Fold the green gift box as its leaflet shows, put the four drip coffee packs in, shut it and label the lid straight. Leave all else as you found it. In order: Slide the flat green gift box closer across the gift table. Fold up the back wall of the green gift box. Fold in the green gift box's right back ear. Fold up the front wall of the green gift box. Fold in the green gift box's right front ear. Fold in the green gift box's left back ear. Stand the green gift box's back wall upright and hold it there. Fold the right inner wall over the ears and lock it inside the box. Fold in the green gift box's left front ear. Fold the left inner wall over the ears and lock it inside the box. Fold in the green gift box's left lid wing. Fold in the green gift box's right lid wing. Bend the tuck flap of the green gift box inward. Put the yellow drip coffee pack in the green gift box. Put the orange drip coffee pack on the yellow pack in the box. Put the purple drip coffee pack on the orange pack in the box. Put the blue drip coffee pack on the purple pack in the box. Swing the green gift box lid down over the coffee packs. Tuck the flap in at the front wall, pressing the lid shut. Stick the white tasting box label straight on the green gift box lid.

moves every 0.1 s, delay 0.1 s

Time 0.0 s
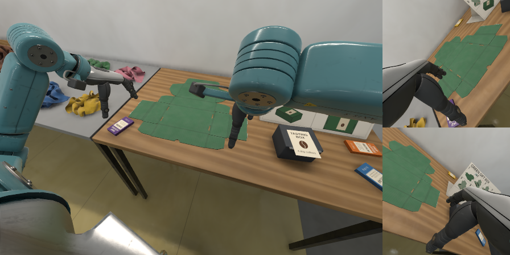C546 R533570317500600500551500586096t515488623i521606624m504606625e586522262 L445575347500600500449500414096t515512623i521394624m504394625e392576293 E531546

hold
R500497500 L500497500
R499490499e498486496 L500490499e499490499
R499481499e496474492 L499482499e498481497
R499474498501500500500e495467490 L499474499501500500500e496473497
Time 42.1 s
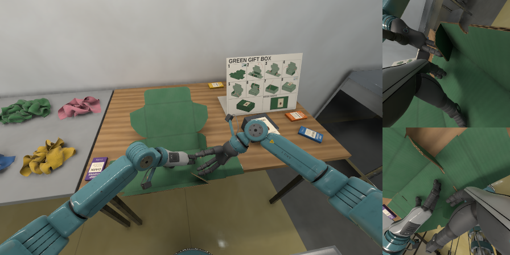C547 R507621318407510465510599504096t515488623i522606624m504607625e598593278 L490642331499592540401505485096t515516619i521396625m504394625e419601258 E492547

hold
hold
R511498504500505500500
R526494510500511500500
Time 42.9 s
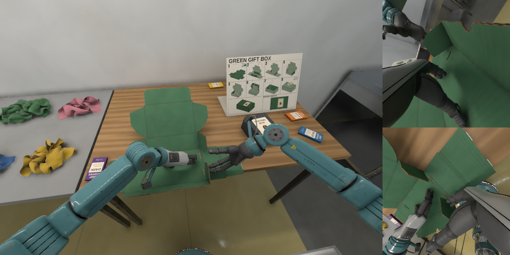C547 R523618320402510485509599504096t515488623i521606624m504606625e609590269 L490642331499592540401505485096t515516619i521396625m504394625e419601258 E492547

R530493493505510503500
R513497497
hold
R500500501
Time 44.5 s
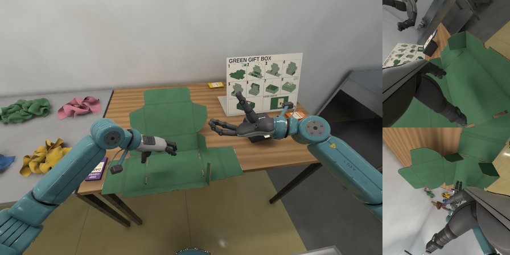C547 R527572338423449539443582496096t515488623i521606624m504607625e615590258 L470623327497599514406502467096t516512623i521395624m504394625e408594260 E492547

R502467523485513526500 L463483497486489495500
R504471523484512526500 L465486497487489494500
R506476523483512525500 L471491499488488493500
R508479523482511525500 L477497500490486492500
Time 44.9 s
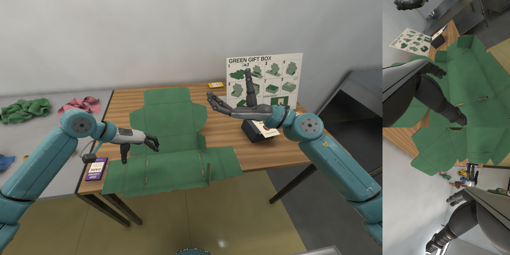C547 R529558349454437563416554493096t515488623i521606624m504607625e610594261 L455616325505600495412502452096t516513623i521395624m504394625e400590258 E492547

R508484522482510525500 L482501502492485491500
R508487520481509524500 L485504503494485490500
R508492519480508524500 L487505503494485490500
R511498519479508523500 L488505503494485490500
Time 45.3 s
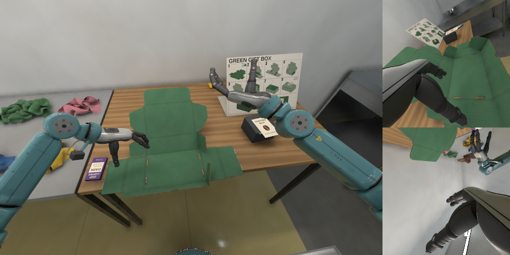C547 R534551358485447583402521496096t515488623i521606624m504607625e613587268 L448616326521597487425507434096t516513623i521395624m504394625e397590253 E492547

R509504518477508523500 L488506503494485490500
R506507516477507522500 L487506503494485490500
R503511514476506521500 L487506502494485490500
R500514511476505520500 L488505502494485490500
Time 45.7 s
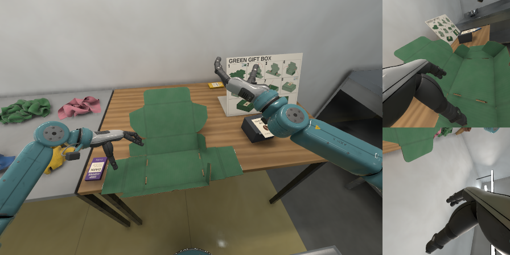C547 R538555367510480597401484507096t515488623i521606624m504607625e616576277 L443619327540590485445510417096t516513623i521395624m504394625e396593247 E492547

R497518508475505520500 L488505502494485491500
R495521505474504519500 L487505502494485491500
R492524501473504518500 L487506502494485490500
R489525497473503517500 L488505502495485490500
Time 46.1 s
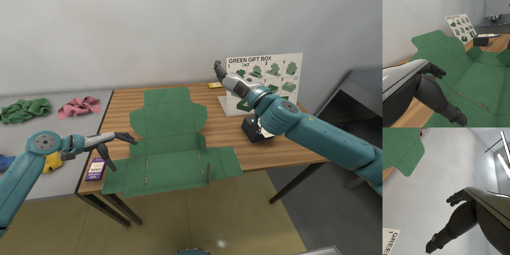C547 R536565369516520597410464523096t515488623i521606624m504607625e612576282 L439620328555582487466509406096t516513623i521395624m504394625e396595241 E492547

R485527493472502517500 L488505502495485490500
R483528488471502515500e490499511 L488506502494485490500
R481529483470501514500e490499511 L488506501494485490500e505507489
R479528479470501512500e489500511 L488506501494485490500
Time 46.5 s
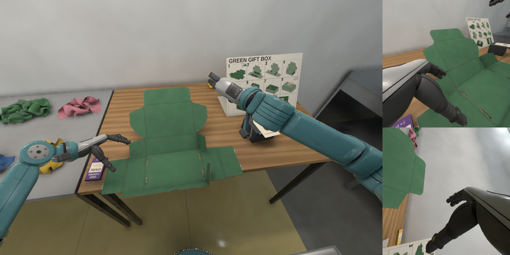C547 R530577365512555583418458540096t515488623i521606624m504607625e609576285 L435622329567574494485505401096t516513623i521395624m504394625e396597237 E492547

R477528473469500510500 L489506501494485490500
R476527468469499508500 L488505502494485490500
R476525462468497506500 L488505501494486490500
R478523457468497504500 L489506501494485491500
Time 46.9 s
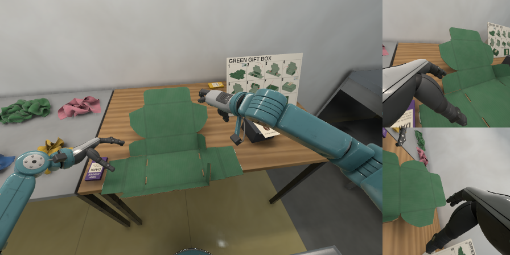C547 R519591349501589546423471557096t515488623i521606624m504607625e602577290 L429624330579562504509496401096t516513623i521395624m504394625e398600232 E492547

R480520452468496501500 L489506501494485491500
R480521453470495499500 L491507502495486491500
R476529466477496498500 L494512506495487491500
R472539483485497499500 L500518510496490493500
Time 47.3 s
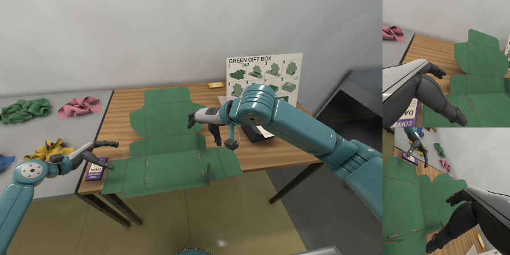C547 R512599331499600510420494560096t515488623i521606624m504607625e598578293 L426626331584553515526487404096t516513623i521395624m504394625e400601228 E492547

R470546498492499500500 L506523514
R472547507 L509522514500498499500
R478545508 L507513509
R485542507
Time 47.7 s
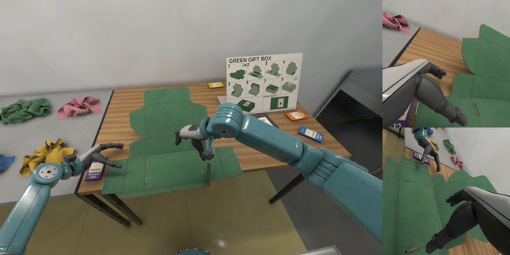C547 R499620330500600499419501559096t515488623i521606624m504607625e585587292 L429635336585549520532483407096t516513623i521395624m504394625e406605232 E492547

R493539504 L500500500
R498536502
R500535500
R500533500
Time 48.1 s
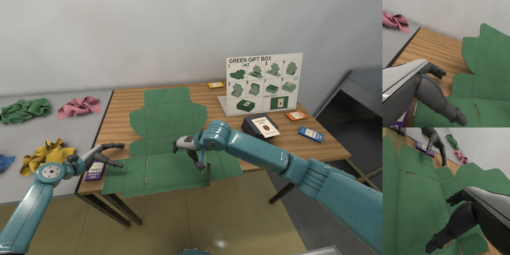C547 R497635331500600499419500559096t515488623i521606624m504607625e583593288 L428635336585549520532483407096t516513623i521395624m504394625e406605232 E492547

R500528500
R500521500
R501512500
hold
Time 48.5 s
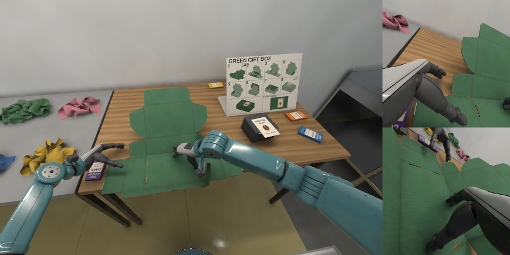C547 R496642332498600502419497559096t515487623i521606624m504605624e582595287 L428635337585549520532483407096t516513623i521395624m504394625e405605233 E492547

R502510499m501502501
Rm501502502
Rm501503502
Rt500502501
hold
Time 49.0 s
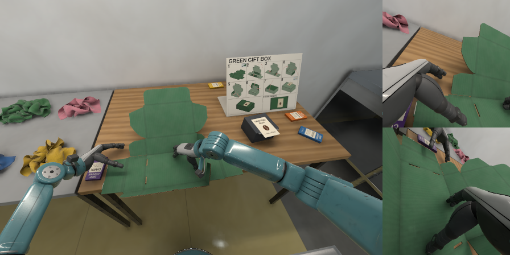C547 R496642332497600502419497559096t515487623i521606624m504605625e582595286 L428635337585549520532483407096t516513623i521395624m504394625e406605233 E492547

Rm500504501 L499501502
hold
Rm501505501
Rt501502501
hold
Rm500506500
